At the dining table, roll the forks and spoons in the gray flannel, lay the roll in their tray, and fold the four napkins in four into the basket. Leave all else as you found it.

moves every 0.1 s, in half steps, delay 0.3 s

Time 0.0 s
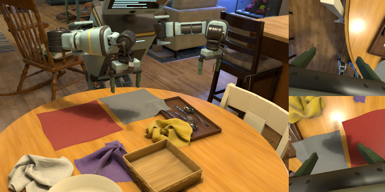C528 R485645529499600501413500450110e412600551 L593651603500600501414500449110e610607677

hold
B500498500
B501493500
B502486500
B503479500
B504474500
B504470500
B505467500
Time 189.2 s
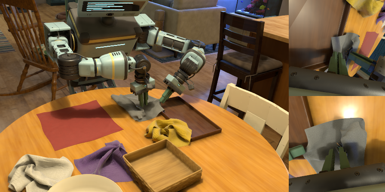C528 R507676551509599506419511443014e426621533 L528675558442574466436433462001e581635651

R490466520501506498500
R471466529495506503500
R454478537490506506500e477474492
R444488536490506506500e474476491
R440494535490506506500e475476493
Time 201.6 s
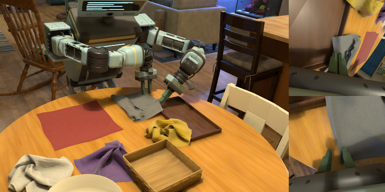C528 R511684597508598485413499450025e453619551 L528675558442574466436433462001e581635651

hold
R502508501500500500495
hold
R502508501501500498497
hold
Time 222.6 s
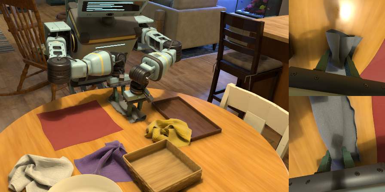C528 R477683573509598485413500450027e415624529 L495683541491599514414500450040e540621599

R500490500e500488500 L500494500
R500486500e500484500 L500488500
R500484500 L500484500
R500484500 L500484500
R500488500 L500488500
hold
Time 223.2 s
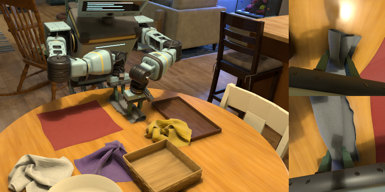C528 R477681573509598485413500450026e415622529 L496682541491599515414500450038e540621599

hold
hold
L500500500
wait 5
R500500500500500500540 L500500500500500500540
R500500500500500500540 L500500500500500500540
R500500500500500500540 L502502501500500500535
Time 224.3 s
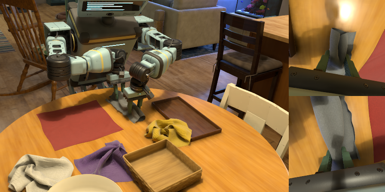C528 R477679573509598485413500450026e415621529 L495679541491599515414500450038e541619599

R500500500500500500531
hold
hold
hold
R502500501
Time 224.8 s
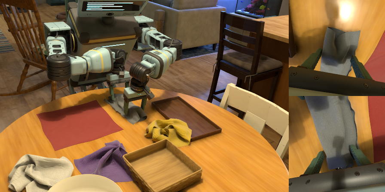C528 R477679573509598485413500450075e415621529 L496679541491599515414500450080e541620599

hold
hold
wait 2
R500484500 L500482500
R497466503 L501464498
R492454512 L504452493497500497500
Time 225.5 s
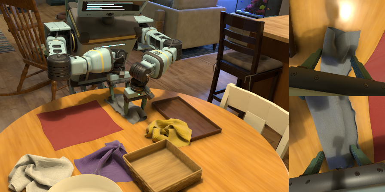C528 R477679573509598485413500450075e415621529 L496679541491599515414500450080e541620599

R485456525 L508452486493500496500
R477470539 L516462471488500492500
R471488550 L523480463484500491500
R472498548 L521492462486500492500
R476500541 L518496466489500495500
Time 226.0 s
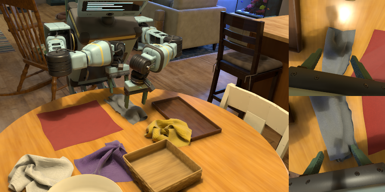C528 R475670577509598485413500450075e416617529 L497669539493599511414500450080e541615599

R483500533 L513498475493500496500
R487500523e515490506 L511500482495500496500e494492498
R492500512
L501500496498500499500
hold
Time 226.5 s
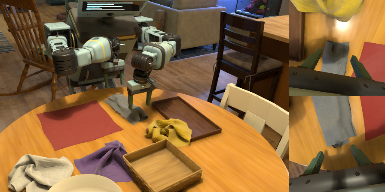C528 R469669587509598485413500450075e421616531 L502667531499600501414500450080e539613598

hold
R501510504502500501460 L491504502500500500460
R501520511503500503460 L482506503500500500460
R502528515505500504460 L472510503500500500460
R501534517505500504460 L466514503500500500470
R503534513507500504460 L462518504
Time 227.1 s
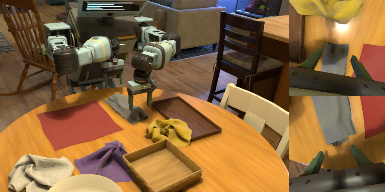C528 R468670589509599485413500450070e422615531 L502668530500600500414500450074e538612598

R502532509 L464520502
R501528504504500501500 L464520502
R499522502 L466520503
R501518498 L472518505
R502514499 L476516504
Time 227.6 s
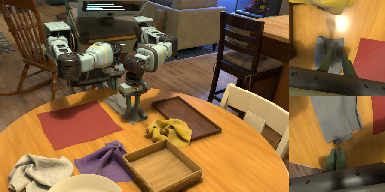C528 R468678593505599490413500450000e425622532 L493672530500600500414500450030e534614596

R502508499 L483514501
R500506500 L487510501
L494506500
hold
L500500500
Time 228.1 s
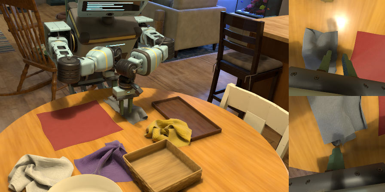C528 R469682593505599491413500450000e425625532 L486676531500600500414500450030e530617594

hold
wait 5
R502500494
R505500489
R509500484
R510500480
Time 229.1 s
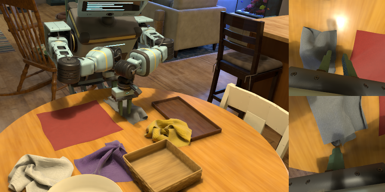C528 R468683593505599491413500450000e424625532 L485677531500600500414500450030e530617594

R510498480
R510498480
R510500480
R509500482
R509500484
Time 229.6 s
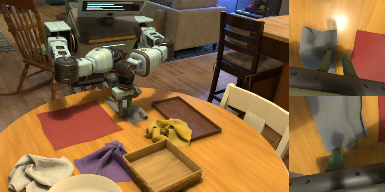C528 R471683588505599491413500450000e422625531 L485677531500600500414500450030e530617594

R508500486
R505500489
R504500493
hold
R501500498
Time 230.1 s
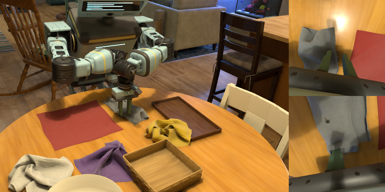C528 R473683584505599491413500450000e419625530 L485677531500600500414500450030e530617594

hold
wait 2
R493498509
R486494515
R480484513e498484499
R478476504
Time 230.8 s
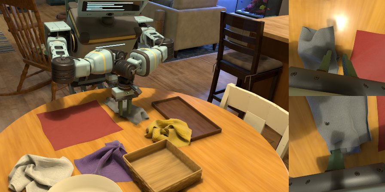C528 R473683583505599491413500450000e419624530 L485677531500600500414500450030e530617594

R482474499
R485476496
R487480494
R491486495
hold
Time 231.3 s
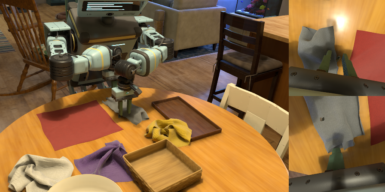C528 R469678585505599491413500450000e417621530 L485677531500600500414500450030e530617594

R498498499
hold
hold
R492500492498500499530
R483500481497500497500
R475500470495500496500
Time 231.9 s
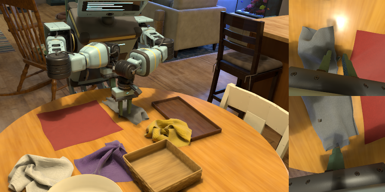C528 R467675584505599491413500450000e415619529 L485677531500600500414500450030e530617594

R475500464493500496500
R480502459493500496500
R487504457494500498500
R492508462
R498512470498500499500
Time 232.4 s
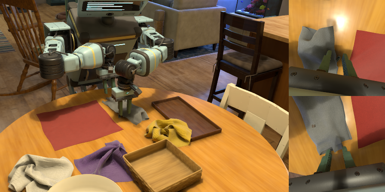C528 R462675578508599487413500450030e407619527 L485677531500600500414500450030e530617594

R502512478
R504510485
R503506490
R501502498
hold
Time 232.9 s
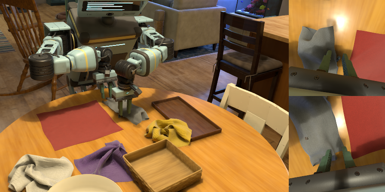C528 R460677570509598485413500450030e398620526 L485677531500600500414500450030e530617594

hold
R495502496500500500494 L505506495500494500496
R490506491 L510514493500488500500
R488512490 L511522491500482500500
R490516491e484502500 L510524493500480500500e498506499
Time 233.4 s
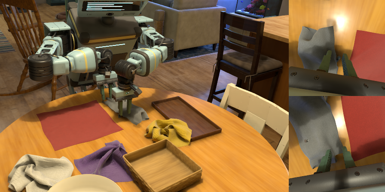C528 R461678568509598484413500450029e397621526 L485677531500600500414500449030e530617594

R495518495 L507524496500486500500
R498516499 L503522497
R500514500 L501520498
R500510500 L500514500
R500506500 L500508500
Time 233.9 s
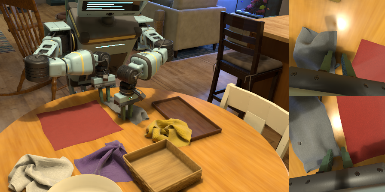C528 R458682566509598485413500450024e394622526 L488683529500600500421500438026e529619594

hold
hold
hold
R500500500500500500495 L500506500500500500495
hold
R501500498500500500495 L500506500500500500495
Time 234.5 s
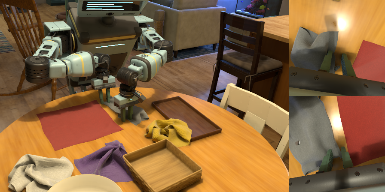C528 R458684566509598484413500450024e394623526 L488684529500600500421500438026e529621594

R501500498500500500495
R500500500500500500495 L500506500499500502495
R500500500500500500495
L500506500500500500497
R501500498500500500497
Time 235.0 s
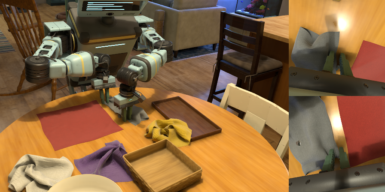C528 R458684566509598484413500450012e394623526 L488684529500600500421500438012e529621594

L500506500500500500497
R500500500500500500497
L500506500500500500497
hold
R500502500500500500504
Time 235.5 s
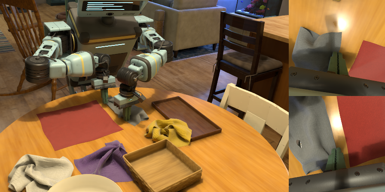C528 R458683566509598484413500450002e394623526 L488684529500600500422500438002e529621594

hold
hold
hold
R501500498
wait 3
R500494500 L500500500500504500500
R499488502 L499492502500506500500
R499480502 L499482504500508500500
R499476504 L499474504500510500500
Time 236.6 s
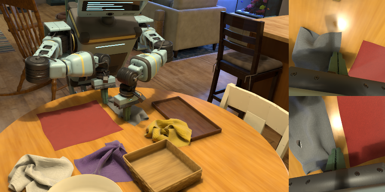C528 R459683566509598484413500450002e394623526 L488684529500600499421500438001e529621594

R501474504 L499472504500510500500
R503476505 L499474504500510500500
R503480505 L501478504500510500500
R503482505 L503482505500508500500
R503486505 L503486505500506500500
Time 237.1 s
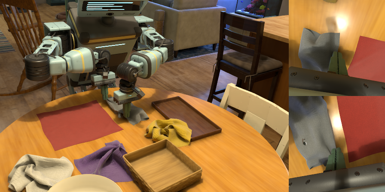C528 R459678567509598484413500450002e394621526 L487679530500600499417500445000e530618594

R503490503 L503490503
L502494501
R502498501
hold
hold
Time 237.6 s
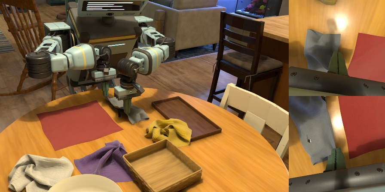C528 R459674568509598484413500450002e396618526 L488675531500600499414500449000e531616595

hold
R501492502 L503492503
R505484505 L505482505
R509476511 L508474508e511480505
R513472512e520476502 L509474511e514478508
R513472512e524474505 L511472511
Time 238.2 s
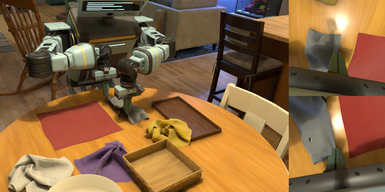C528 R460672568509598484413500450002e396617526 L488674531500600499414500449000e532616595

R515474513 L513472512
R518474516 L513476512
R521474514 L515476513
R521478514 L517478513
R523480515 L517480513
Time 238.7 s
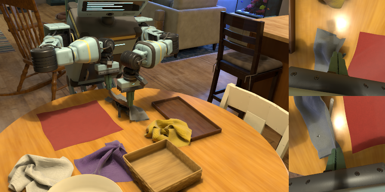C528 R463665572509598484413500450002e402612527 L491667534500600499414500449000e536611597

R524480517 L518482511
R524482517 L517484513
R525484515 L519486514
R527486516 L521486514499502502500
R528488518 L523488515499502504500
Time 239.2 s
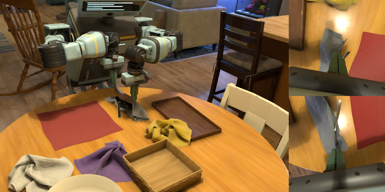C528 R469659576509598484413500450002e410608529 L496661537500600499414500449000e541608600

R528490518 L525490515498500506500
R528492518 L525492515496498505500e535496524
R528494518 L523494515496500505500e534494526
R525494515 L521494514496500505500
R521496512 L518496511498500506500
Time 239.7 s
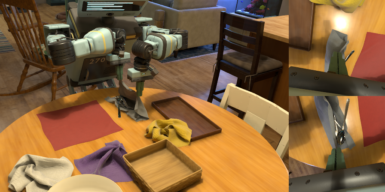C528 R477656581509598484413500450002e419605531 L502658541497600498414496450000e548607604

R516498509 L514498508499500504500
R512500508 L510500507
L505500504499500502500
hold
hold
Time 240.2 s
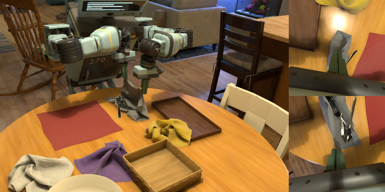C528 R482655584509598484413500450002e426604534 L507657545493600496414492450000e555607609

hold
hold
hold
hold
R512504508 L511502505496500505500
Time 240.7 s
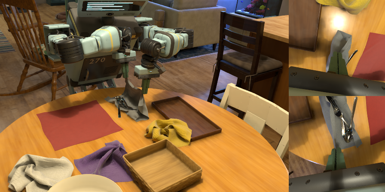C528 R483655585509598484413500450002e427604535 L507657545492600495414491450000e556607610

R527508516 L521504512492500512500
R537514523 L533510517488500520500
R542520526e544504523 L536514520487500523500
R542526526e544504523 L538516521487500523500
R541530524 L536520520487500523500
R537534523 L533522517487500523500
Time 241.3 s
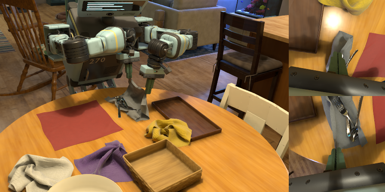C528 R488657588508598484413499450002e432605537 L512658548482598489416479451000e562610616

R533540522 L533528517488500521500
R532542519 L531528517488500520500
R529546516 L527530516489500518500
R527546516 L523530513488500520500e521530550
R523546515 L521532512490500520500
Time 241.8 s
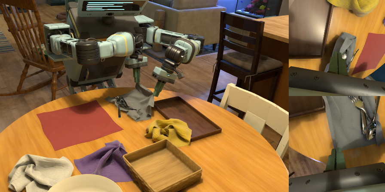C528 R499666595508598484413499450002e443608543 L521664553463590478422457454000e575621632

R520542512 L520528512491500518500
R516536509 L514524508492500514500
R509528507 L509518505493500510500
R507520504 L506514502496500507500
R503512503 L504508501
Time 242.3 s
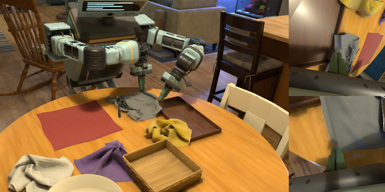C528 R505678598509598484413500450002e450616548 L527672556448580469431440459000e580630645

L502502501499500502500
hold
hold
R502500501502500501512
R504500501
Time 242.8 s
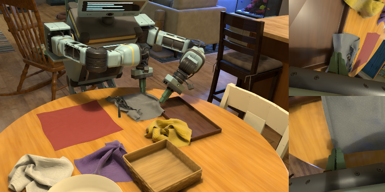C528 R506682599509598484413500450002e451619549 L528675557444576467434436461000e581633649

R506500502
R505500504
R503500503
R502500501
R502500501
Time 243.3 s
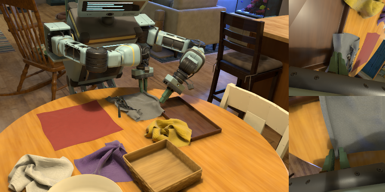C528 R507682600509599485413500450014e451619550 L528675557444576467434436461000e581634649

hold
hold
hold
R511490505e508488508
R518478509
R506456500500502500500
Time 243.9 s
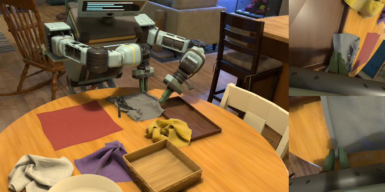C528 R507682600509598485413500450014e452619550 L528675557444576467434436461000e581634649

R485442481502506501500
R465446461504510501500
R453464445506512502500
R449476438505512504500
R447482435505510504500e434492454
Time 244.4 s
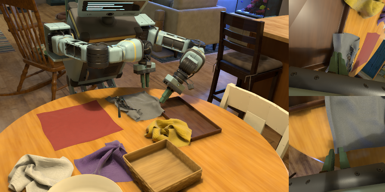C528 R508674600508599485412500452014e452614550 L528675557444576467434436461000e581633649

R450486434505510504500e431490458
R450490432505510504500
R453496431506512502500
R455500429506514502500
R458504426506518502500
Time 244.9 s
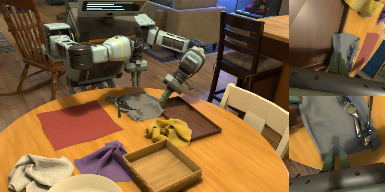C528 R495667583505599490408500461014e435611537 L528675557444576467434436461000e581633649

R463506425505520504500
R467510426506520502500
R470512429506518502500e440510485
R474514437506516502500e453508491
R482514447504512501500e464508494
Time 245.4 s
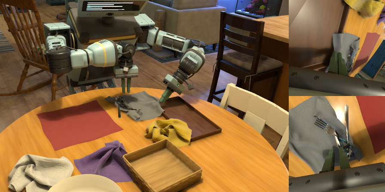C528 R484667564502600495403500474014e415614529 L528675557444576467434436461000e581633649

R489512459504510501500e474504497
R492510471502508501500e486508498
R497504482500504500500e492502500
hold
R500498500
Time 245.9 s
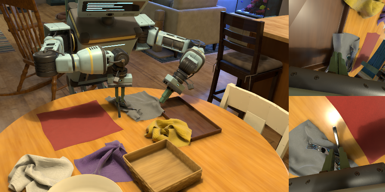C528 R478671548500600500401500488014e403617527 L528675557444577467434436461000e581634649

hold
hold
hold
R502508494500500500510
R503516490500498500500
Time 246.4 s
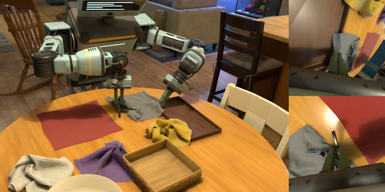C528 R477671546500600500401500489014e402617527 L528675557444576467434436461000e581633649

R506524487
R506528487500496500500
R503530490
R502532494500498500500
R501528498
R500524500
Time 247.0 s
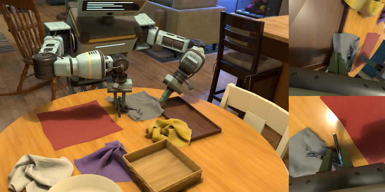C528 R478676544500600500401500488024e402619526 L528675557444576467434436461000e581633649

R500518500
R500514500
hold
hold
R500500500
